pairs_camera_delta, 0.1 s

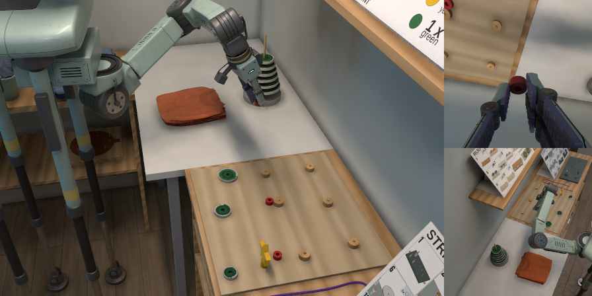R 101 -143 1316, 37 63 69, -43 -54 72, 19. Base. Camera 1728, 0 -80 -60

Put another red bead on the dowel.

position x=+4 y=-42 z=+41 rotation rx=+0.0 ry=+1.2 rz=+0.9 grip=-10 | base forward=+0 left=+0 turn_left=+0.0
